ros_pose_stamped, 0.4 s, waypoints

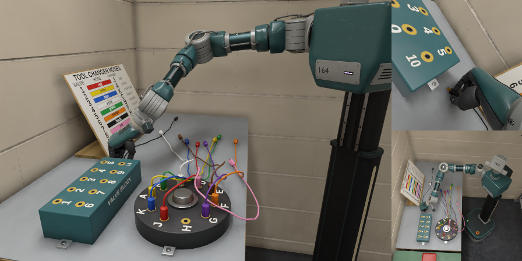R 636 -311 16, -4 -13 -99, 95 -31 0, 5, tips 15 33 125, 15 62 126, 6 44 74, -10 40 66, -22 39 59. Base. Camera 809 504 404, -45 -83 -32, -88 47 1
pose: {position: {x: 0.6356, y: -0.3111, z: 0.0160}, orientation: {x: 0.809, y: 0.584, z: -0.056, w: 0.041}}
gripper: {position: 0.0047}
thumb: {thumb_x: 0.0148, thumb_y: 0.0332, thumb_z: 0.1246}
index: {index_x: 0.0155, index_y: 0.0620, index_z: 0.1259}
middle: {middle_x: 0.0061, middle_y: 0.0438, middle_z: 0.0743}
ring: {ring_x: -0.0096, ring_y: 0.0403, ring_z: 0.0660}
little: {little_x: -0.0216, little_y: 0.0390, little_z: 0.0595}
base: {forward: 0.0000, left: 0.0000, turn_left: 0.000}

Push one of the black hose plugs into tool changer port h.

pose: {position: {x: 0.6151, y: -0.3035, z: 0.0166}, orientation: {x: 0.841, y: 0.537, z: -0.058, w: 0.037}}
gripper: {position: 0.0000}
thumb: {thumb_x: 0.0168, thumb_y: 0.0453, thumb_z: 0.1203}
index: {index_x: 0.0177, index_y: 0.0487, index_z: 0.1213}
middle: {middle_x: 0.0061, middle_y: 0.0440, middle_z: 0.0691}
ring: {ring_x: -0.0096, ring_y: 0.0403, ring_z: 0.0613}
little: {little_x: -0.0204, little_y: 0.0390, little_z: 0.0561}
base: {forward: -0.0001, left: 0.0000, turn_left: 0.000}
